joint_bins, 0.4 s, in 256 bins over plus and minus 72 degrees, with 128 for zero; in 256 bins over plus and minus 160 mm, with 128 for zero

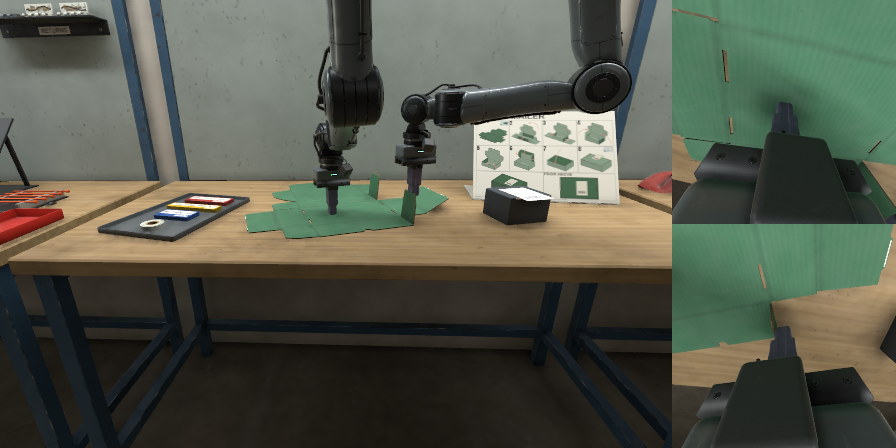R joints -15 13 -41 109 10 -89 41, 253 -73 82, 0 0 -100, -15 -99 0, 0. L joints 0 -4 -22 78 18 -78 -5, 398 101 15, 0 0 -100, -16 -99 0, 0. Torso joints 667. Base. Camera -485 511 323, 85 -40 -34, -44 -90 -2

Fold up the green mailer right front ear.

135 122 121 113 129 134 133 0 128 128 128 128 128 128 128 0 128 128 128 128
